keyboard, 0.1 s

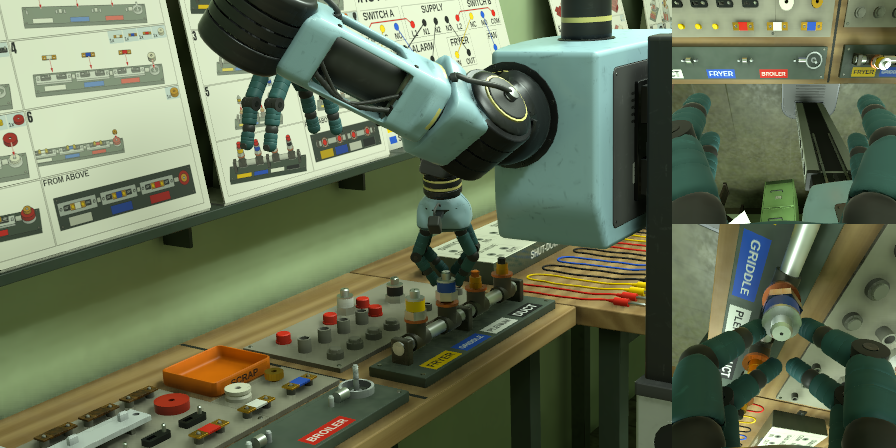R 150 489 1703, 4 99 13, -97 0 26, 21, tips 18 -20 131, 19 18 131, -19 9 128, -19 -9 128. L -66 208 1405, 0 100 0, 60 0 80, 112, tips 19 66 131, 19 -66 131, -19 -66 131, -19 66 131. Base. Camera 597, -1 23 97, 100 5 0

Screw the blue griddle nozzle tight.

R> d4 s3 e12 x15 index 0 -1 -1
